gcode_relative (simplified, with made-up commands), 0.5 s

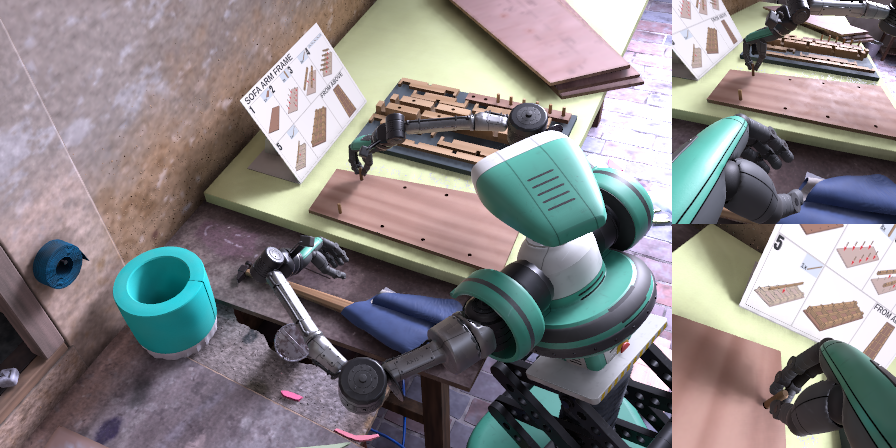R 777 -33 88, 6 7 -100, 100 5 7, 1, tips 15 39 124, 24 57 125, 6 54 125, -10 42 59, -21 40 54. L 499 294 172, -48 -46 -75, -70 71 1, 31, tips 15 -24 124, 22 -70 126, 4 -70 125, -13 -71 121, -27 -72 109. Base. Camera -406 944 1445, 57 -41 -71, -68 -73 -12

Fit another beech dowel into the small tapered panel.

T1 G91 G1 X-0.2 Y0.3 Z-3.8 A0.3 B-0.2 C-0.1 S0.0
T2 G91 G1 X0.0 Y0.0 Z0.0 A0.0 B0.0 C0.0 S31.5
